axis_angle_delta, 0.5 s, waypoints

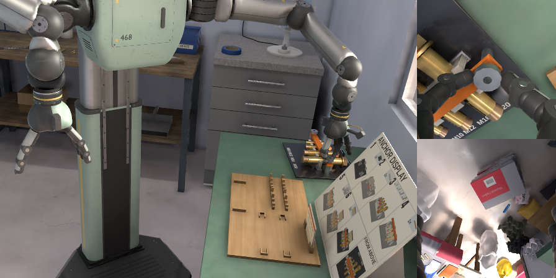R 381 -359 248, 0 0 -100, 0 100 0, 126, tips 0 -75 145, 23 74 147, 0 74 147, -23 74 147. L 469 542 81, 0 0 -100, 16 -99 0, 24, tips 0 22 145, 23 -89 140, 0 -19 146, -23 -79 145. Camera 1330 -633 788, -72 54 -44, 57 82 8

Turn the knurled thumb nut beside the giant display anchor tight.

right position: 0.0 -0.1 0.0; rotation: 0.55 0.04 0.83 0.1
left position: 0.0 0.0 0.2; rotation: 0.00 0.00 1.00 53.5; gripper: 3.3; thumb: 0.0 0.4 0.0; index: 0.0 -0.1 -0.1; middle: 0.0 -0.4 0.0; ring: 0.0 -0.1 0.0
